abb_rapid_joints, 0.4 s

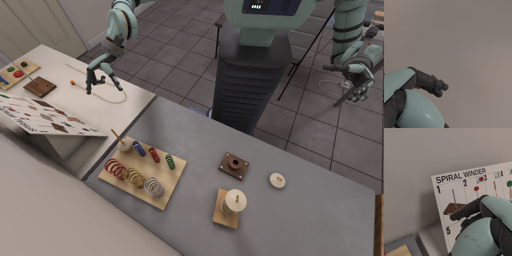R joints -5 77 8 117 57 -81 140, 446 -500 284, 62 18 -76, 28 -96 0, 60, tips 13 -11 103, 13 89 104, 5 36 62. L joints 1 29 -7 137 40 -34 106, 412 152 370, 39 -91 14, -92 -39 -1, 81, tips 13 10 103, 18 -89 104, 3 -89 105. Torso joints 329. Camera 784 -149 681, -51 -11 -85, -16 99 -3
T_ROB_R: MoveAbsJ [-4.9,76.5,7.7,117.0,56.6,-80.7,140.5], vmax, fine, tool0;
T_ROB_R: g_MoveTo 60.4;
T_ROB_R: Set_thumb [12.7,-10.6,103.2];
T_ROB_R: Set_index [13.2,88.8,103.9];
T_ROB_R: Set_middle [5.3,36.1,62.0];
T_ROB_L: MoveAbsJ [0.9,28.6,-6.9,137.4,40.4,-34.3,106.3], vmax, fine, tool0;
T_ROB_L: g_MoveTo 80.6;
T_ROB_L: Set_thumb [12.7,10.2,103.3];
T_ROB_L: Set_index [17.8,-89.0,104.3];
T_ROB_L: Set_middle [3.4,-89.5,105.3];
Set_torso [329.3];

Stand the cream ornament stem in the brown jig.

T_ROB_R: MoveAbsJ [-4.0,71.4,11.6,117.8,57.1,-84.8,136.9], vmax, fine, tool0;
T_ROB_R: g_MoveTo 60.7;
T_ROB_R: Set_thumb [12.6,-10.3,103.3];
T_ROB_R: Set_index [13.8,89.0,104.3];
T_ROB_R: Set_middle [5.3,36.1,61.9];
T_ROB_L: MoveAbsJ [1.1,26.6,-5.6,138.3,42.7,-36.2,103.9], vmax, fine, tool0;
Set_torso [307.8];
